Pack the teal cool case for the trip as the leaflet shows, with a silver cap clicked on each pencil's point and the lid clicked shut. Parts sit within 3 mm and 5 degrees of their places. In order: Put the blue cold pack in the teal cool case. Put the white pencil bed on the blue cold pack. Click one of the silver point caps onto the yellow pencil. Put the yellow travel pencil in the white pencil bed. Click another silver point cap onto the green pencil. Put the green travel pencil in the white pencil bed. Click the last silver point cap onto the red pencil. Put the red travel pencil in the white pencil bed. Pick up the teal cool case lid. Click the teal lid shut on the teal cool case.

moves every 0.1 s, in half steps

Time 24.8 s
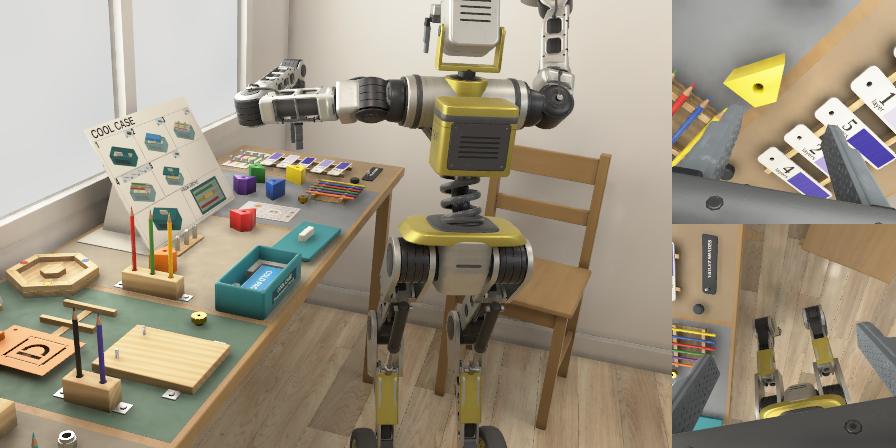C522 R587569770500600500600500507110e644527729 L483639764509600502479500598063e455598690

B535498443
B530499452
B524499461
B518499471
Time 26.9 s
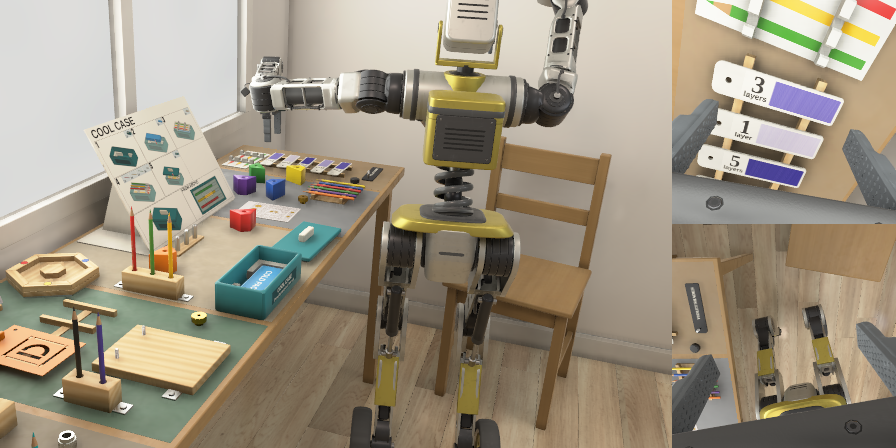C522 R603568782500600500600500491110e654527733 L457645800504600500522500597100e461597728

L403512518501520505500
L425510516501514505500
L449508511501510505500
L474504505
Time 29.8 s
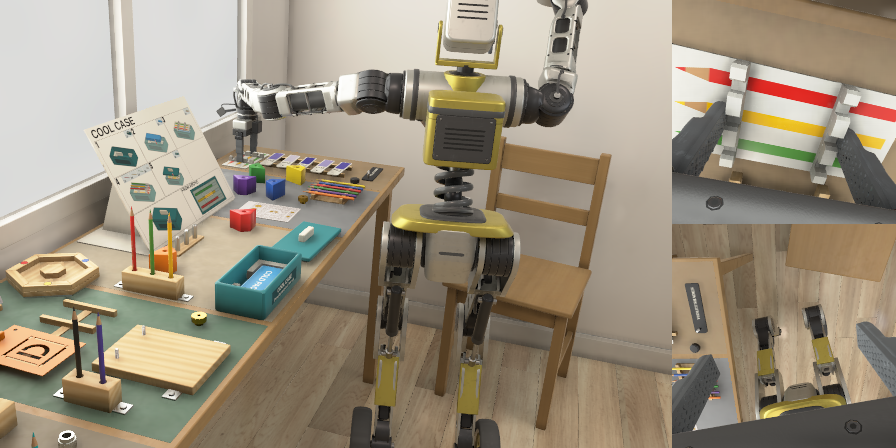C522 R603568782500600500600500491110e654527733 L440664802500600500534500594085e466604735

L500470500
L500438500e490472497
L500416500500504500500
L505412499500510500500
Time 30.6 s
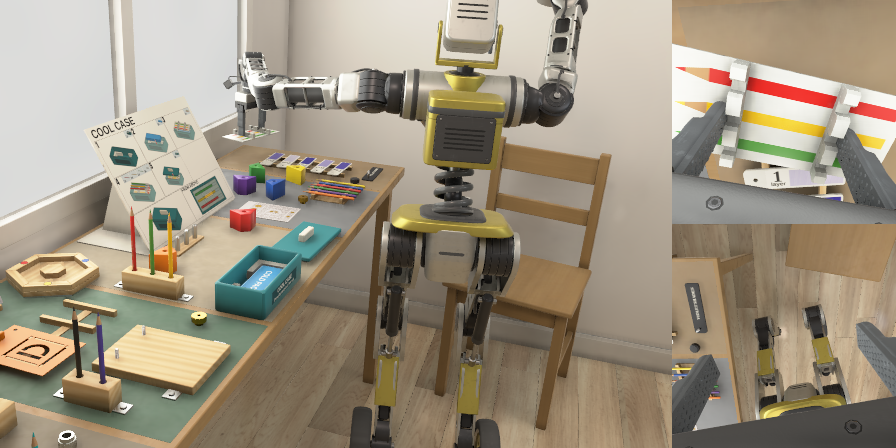C522 R603568782500600500600500491110e654527733 L444642801499600499560501580085e462596732

L531500488500556500500
L531502488498556499500
L532502489497556501500
L532500489499554502500
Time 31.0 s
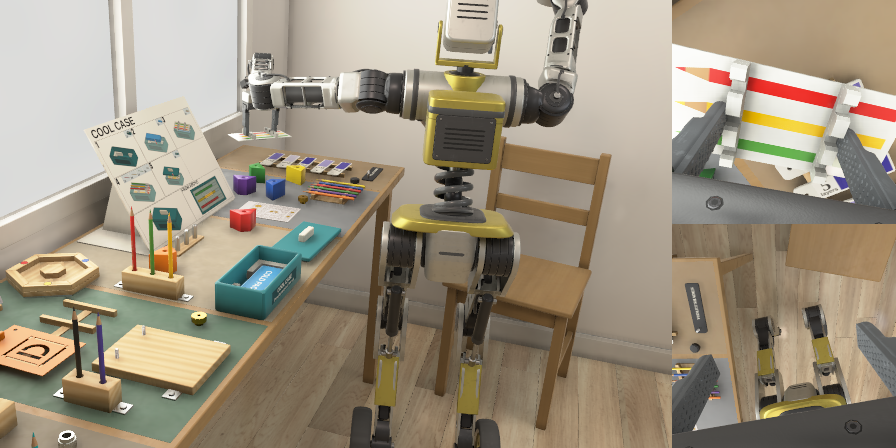C522 R603568782500600500600500491110e654527733 L451642798498600499588502547085e460595727

L531500491500554500500
L530500490498556499500
L532500489497556501500
L531500488497554501500
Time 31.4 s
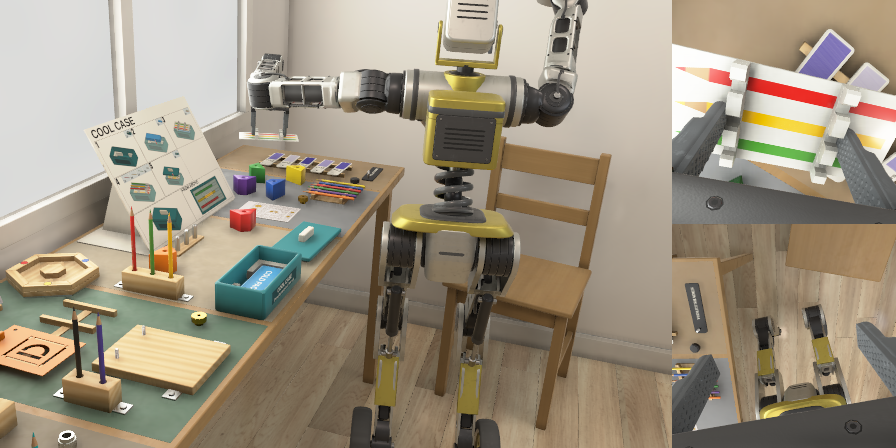C522 R603568782500600500600500491110e654527733 L458642796497600499600503506085e459594724

L531500488497554501500
L532500489496556500500
L532502489496556500500
L530502490498554499500
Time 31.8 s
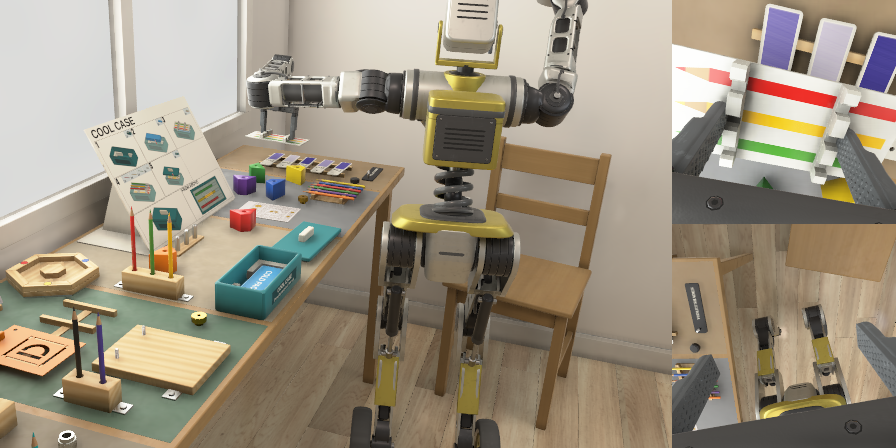C522 R603568782500600500600500491110e654527733 L465643793496600498593503464085e459593723

L530500490498554499500
L531498488497556501500
L532500489497556501500
L530500490496556500500
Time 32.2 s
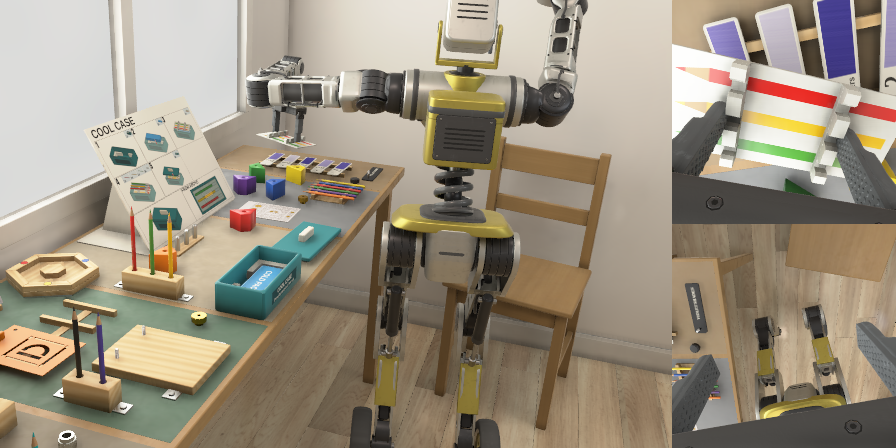C522 R603568782500600500600500491110e654527733 L472643791495600498570502428085e458593722

L530500490496556500500
L532500489497554498500
L532500489497554498500
L532500489497556498500
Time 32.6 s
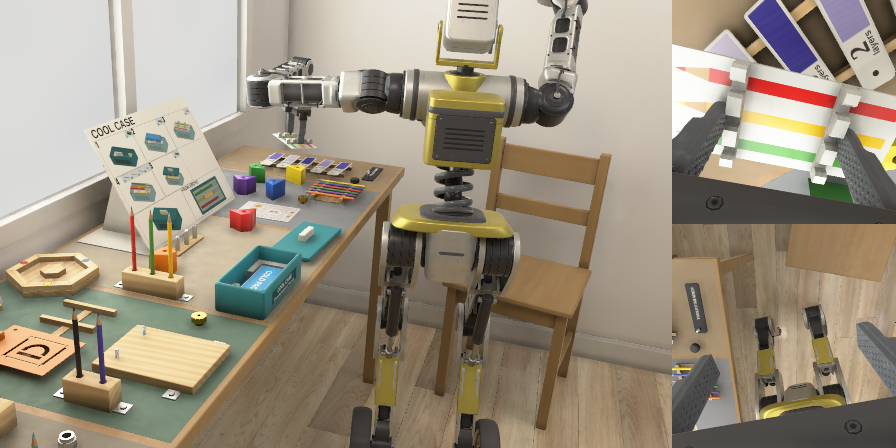C522 R603568782500600500600500491110e654527733 L479643788495600497534499406085e458593722

L532500489496556500500e499494502
L531500488496554500500e501498503
L530500490497554498500e501502503
L532502489495556497500
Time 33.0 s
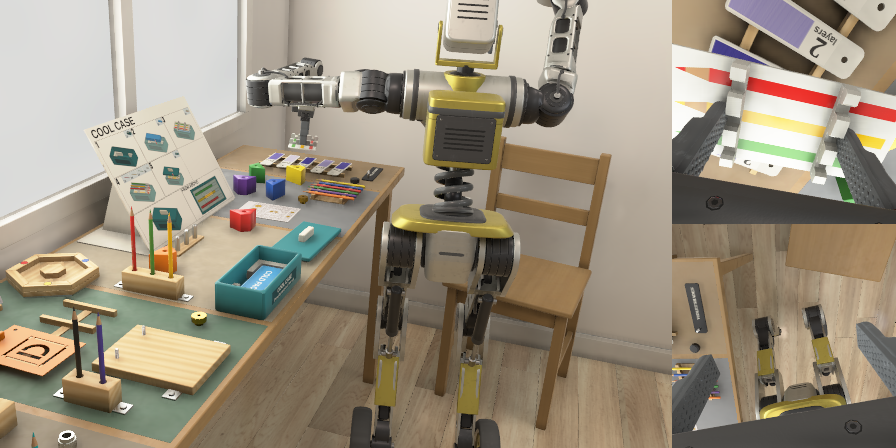C522 R603568782500600500600500491110e654527733 L486643786495600496491496400085e458593722

L531500491497556498500
L531500488496556500500
L531500488496554500500
L531500491497554498500
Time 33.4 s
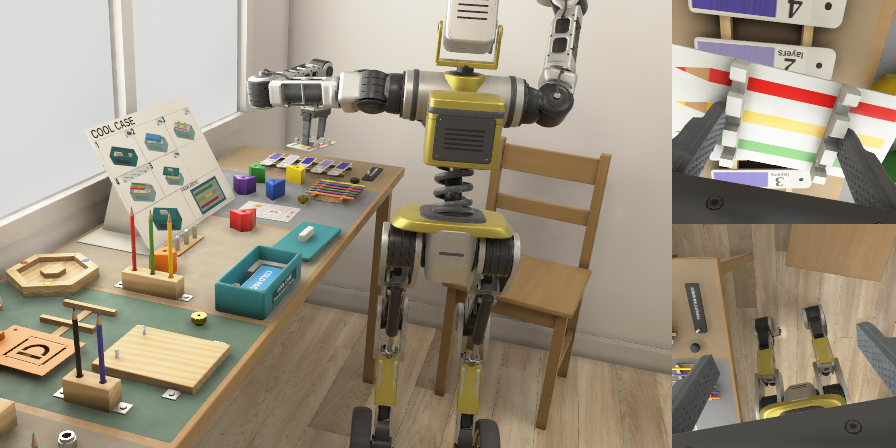C522 R603568782500600500600500491110e654527733 L493643783494600496451493413085e459594724

L532500489495556497500
L531500488495556497500
L531500488495554497500
L532500489495554497500
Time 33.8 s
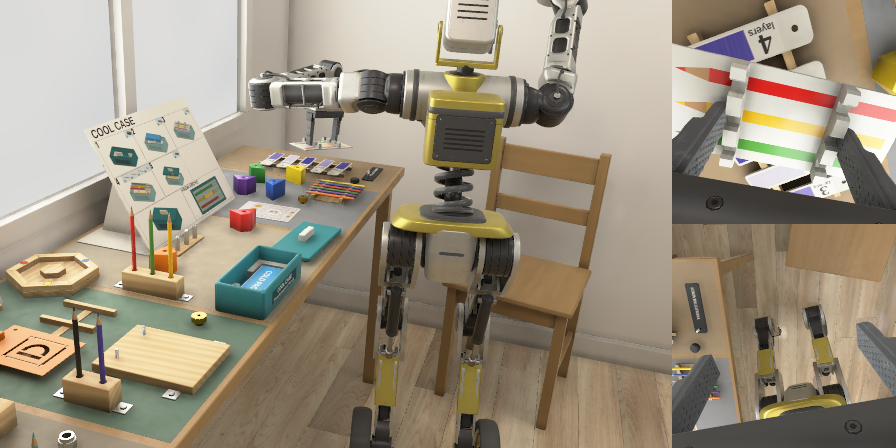C522 R603568782500600500600500491110e654527733 L500643781494600495419492442085e460596726

L531500491495556497500
L531500488495556497500
L531500488495554497500
L532500489495554497500
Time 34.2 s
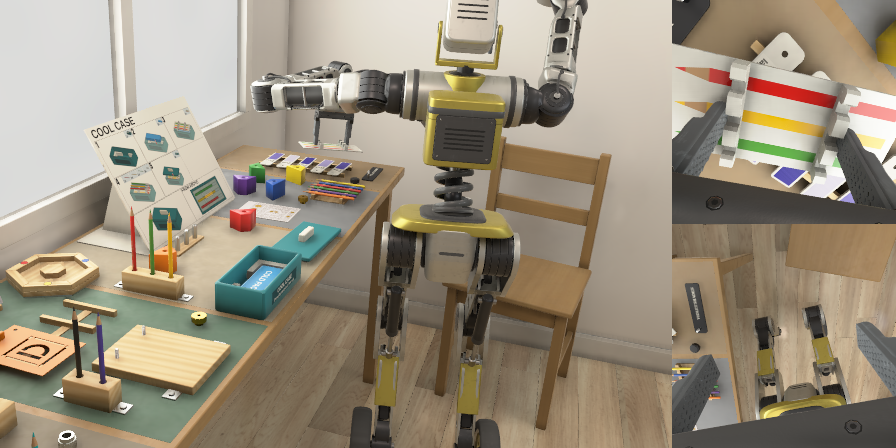C522 R603568782500600500600500491110e654527733 L507643778493600494402492481085e462598729

L530500490495552497500
L527500490496548495500
L521500492498538496500
L515500495498526499500
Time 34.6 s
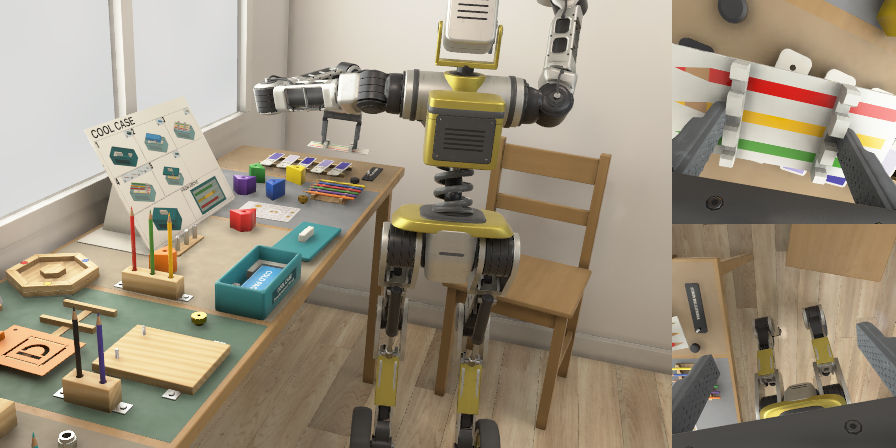C522 R603568782500600500600500491110e654527733 L513643776494600493402495517085e463599732

L508500498498514499500
hold
hold
B499500501
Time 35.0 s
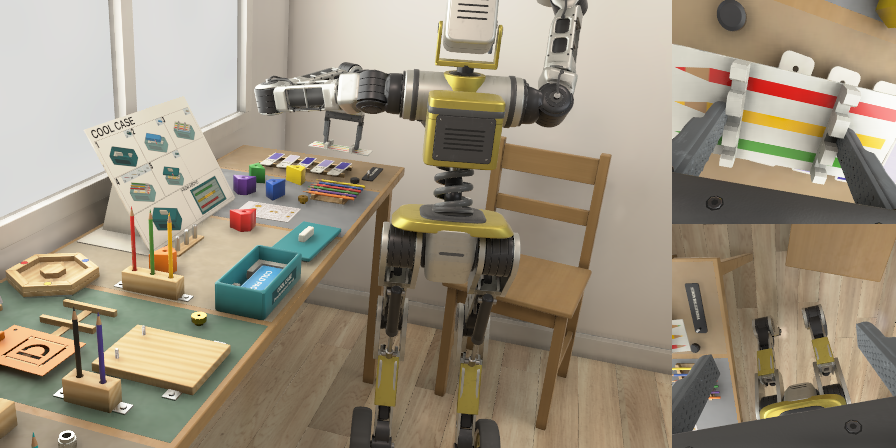C522 R603568782500600500600500491110e654527733 L514643776494600493403495524085e464600733

B495500506
B488500516
B478499528
R498498496 B469499539
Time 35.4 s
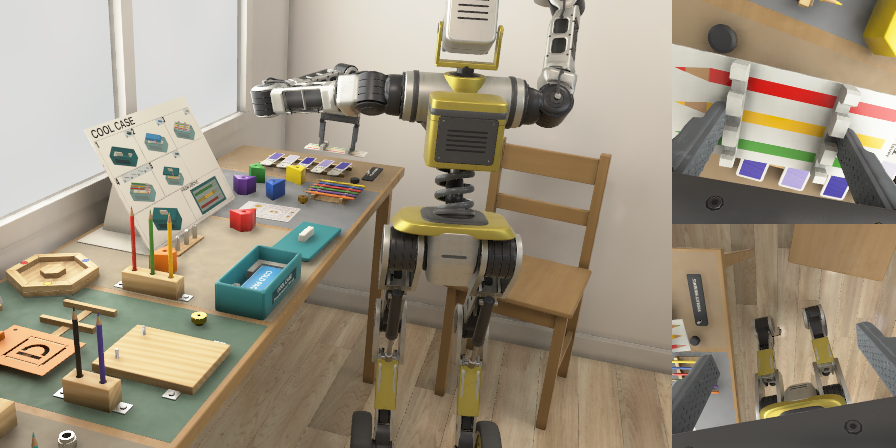C522 R598569778500600500600500495110e651527731 L509643768494599492402495519085e461600722

R498498496 L498498496 B462499548
B456498557
B450497564
B445496570
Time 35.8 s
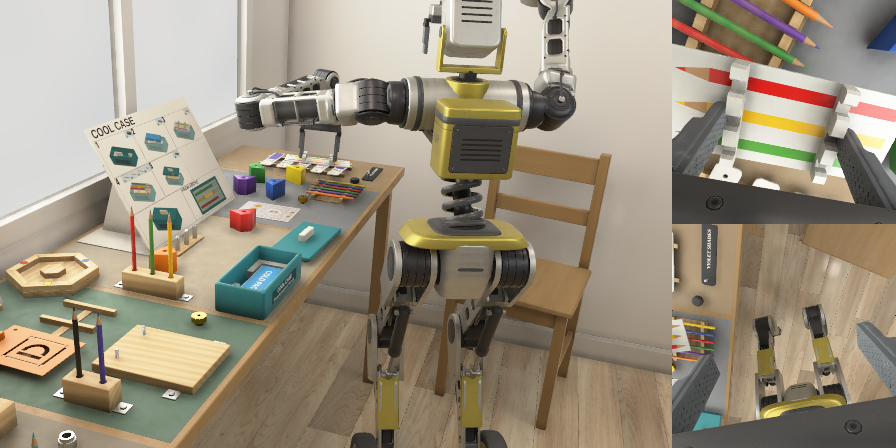C522 R581569760500600500599500512110e642527723 L495643734495600491400496502085e456600681

B442496574
B441496576
R500500500 L500500500 B441496576
B442496575
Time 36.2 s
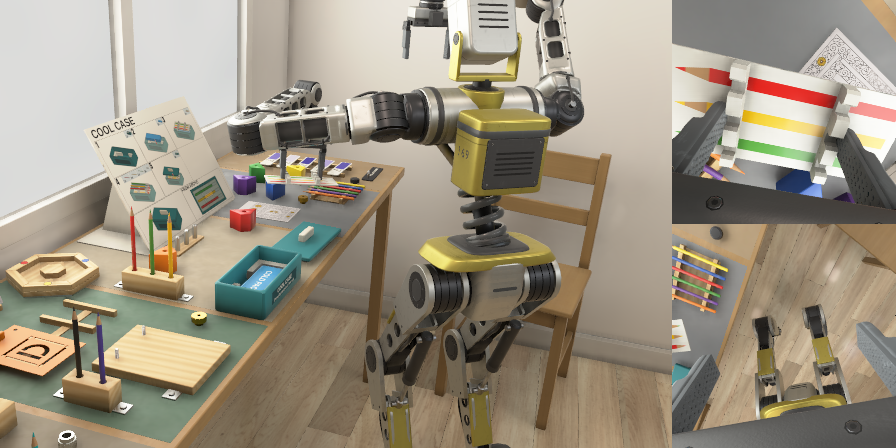C522 R564568731500600500594500535110e631527709 L486643686498600491402496479085e460600625

L501500498499500502500 B445496572
B449496566
L501500503 B453497560
B459498552
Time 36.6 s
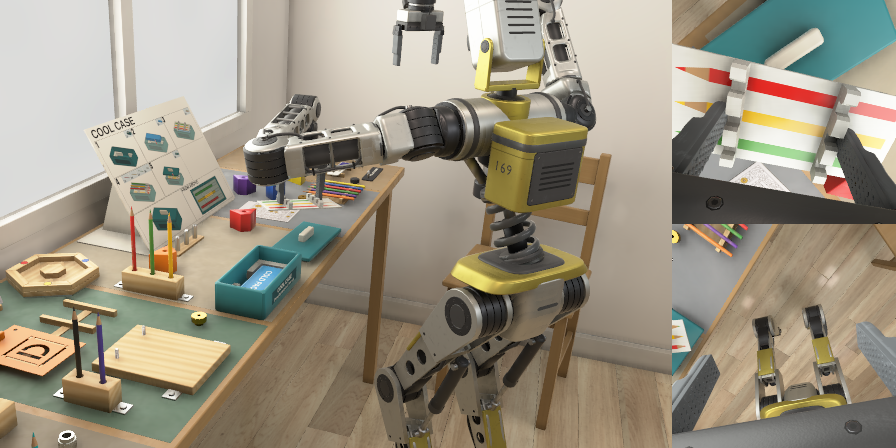C522 R555568702500600500584500554110e625527695 L488643642499599490409495459085e475600578

B467499543
B475499533
R500502504 B483499522
L501500503 B492500510
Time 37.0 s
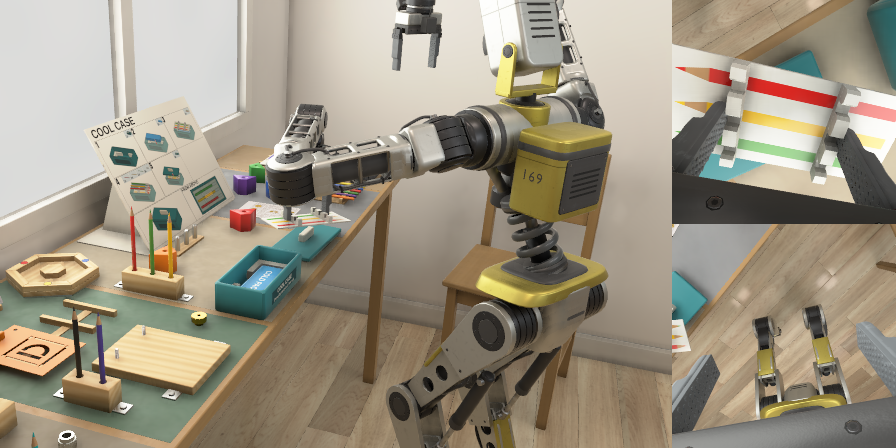C522 R553568687500600500578500562110e623527688 L493643621500600490414495449085e487600555

R502500504 L500500504 B501500506
B507500513
R499502502 B512501525
L499500497 B517501537
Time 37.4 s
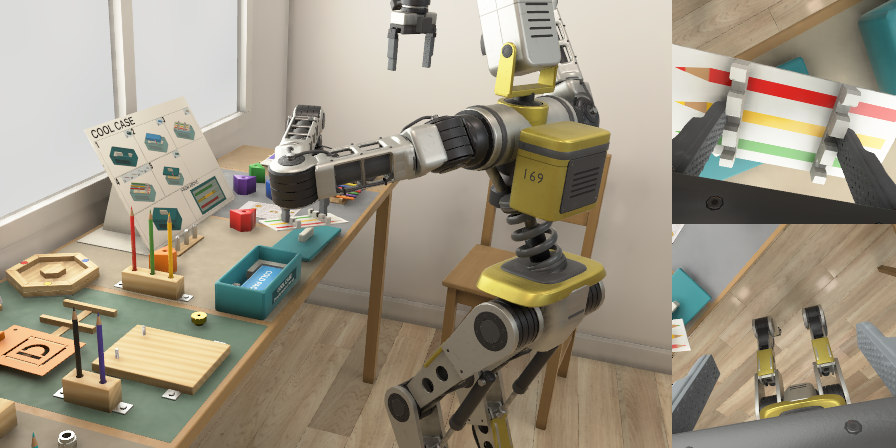C522 R548568687500600500575500566110e618527690 L491643618500599490416495446085e487600552

R497500498 B522501548
B525501557
B529502564
L499500497 B531502570
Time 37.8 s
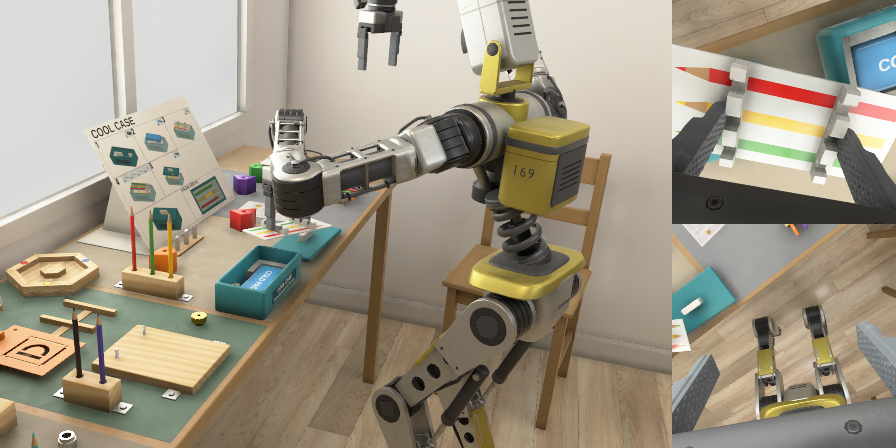C522 R527568683500600500563500577110e596527699 L482643606502599490427495432085e490600540

B533502574
R498500499 B534502576
B534503576
B533503573
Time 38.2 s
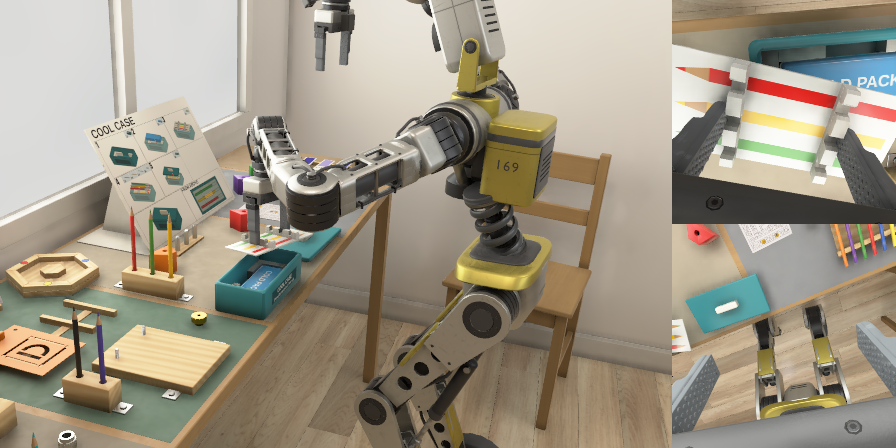C522 R499568673500600500544500590110e563527704 L474643587504599491444495417085e497600525

B531502569
B529501563
R502500501 B525501555
B521501546
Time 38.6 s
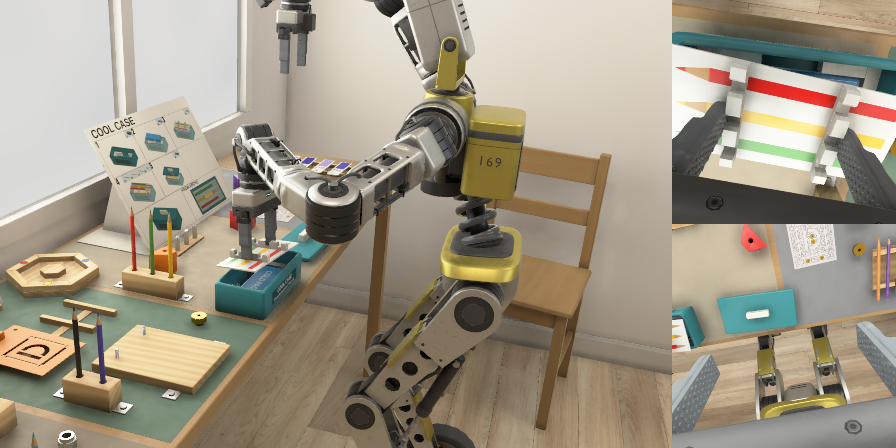C522 R478569660500600500525500597110e535527702 L470643570506599492462495408085e505600514

B516501536
B511501524
L501498503 B505500512
R502500504
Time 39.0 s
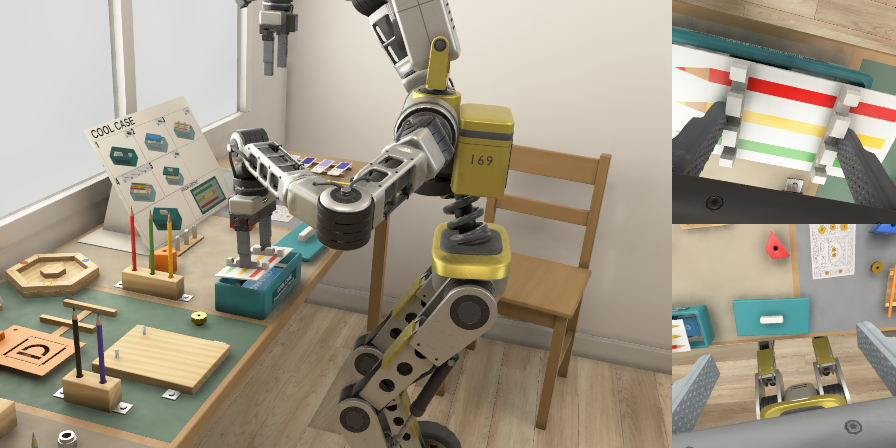C522 R471569653500600500517500598110e524527700 L470643563507599492469495405085e509600510

R502500504
L500500500
hold
hold
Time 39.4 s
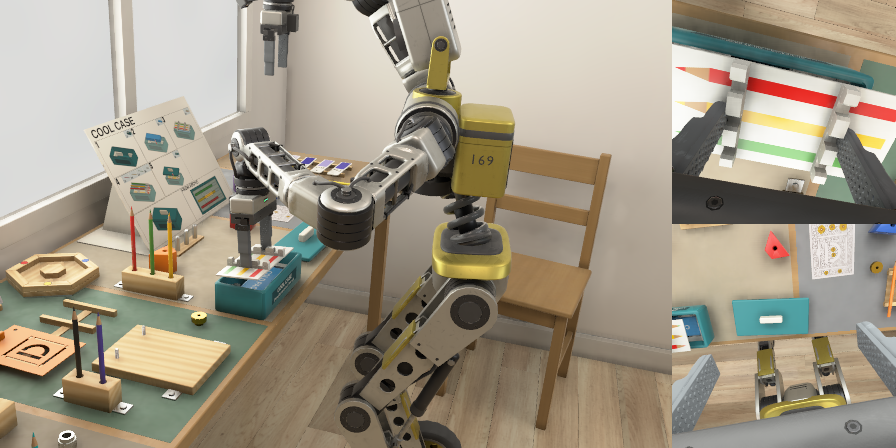C522 R471569653500600500517500598110e524527700 L470643563507599492469495405085e509600510

hold
L505504515
L510508527
L509512524
